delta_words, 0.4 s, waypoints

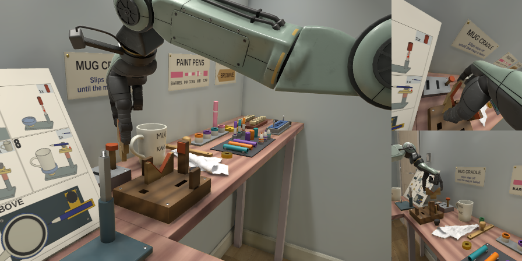R -150 139 593, -3 100 6, -37 -7 93, 61, tips 19 2 149, 19 110 150, 8 54 76, -14 52 67. Base. Camera 299, 1 23 97, 100 -3 0

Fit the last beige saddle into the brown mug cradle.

R right 62 up 2 near 2 cw 26 tipright 1 close 16t502537497i503462497m500500500r500500500 B500500500
